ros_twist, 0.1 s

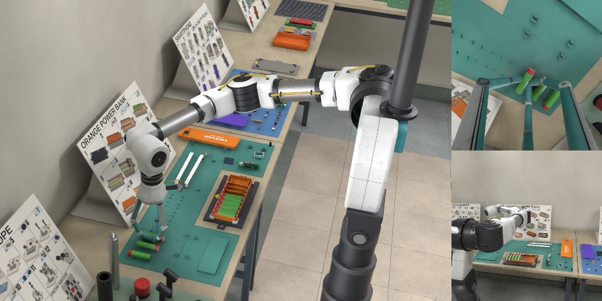R 574 68 15, 0 0 -100, 0 100 0, 10, tips 0 -17 198, 4 7 196, -4 7 195. Base. Camera 65 1356 1227, 20 -81 -55, -96 -27 6

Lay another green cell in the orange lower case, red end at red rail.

twist: {linear: {x: 0.000, y: 0.000, z: 0.000}, angular: {x: 0.00, y: 0.00, z: 0.00}}
gripper: {position: 0.053}
thumb: {thumb_x: 0.000, thumb_y: -0.017, thumb_z: 0.013}
index: {index_x: -0.013, index_y: 0.003, index_z: -0.005}
middle: {middle_x: 0.000, middle_y: 0.000, middle_z: 0.000}
cmd_vel: {linear: {x: 0.000, y: 0.000}, angular: {z: 0.00}}
